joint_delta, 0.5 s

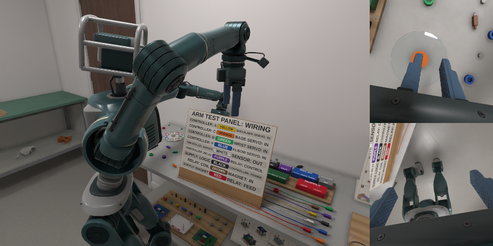R joints 150 28 -118 88 -39 99 -129, 393 -138 485, 0 0 -100, 0 -100 0, 110. L joints 92 54 -117 41 -53 95 -142, 469 492 131, -25 -37 -90, -83 56 0, 27. Torso joints 417. Base. Camera 229 -815 701, 3 93 -37, 100 -4 0

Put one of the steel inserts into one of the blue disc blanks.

L523738473843293334416500 B500500500
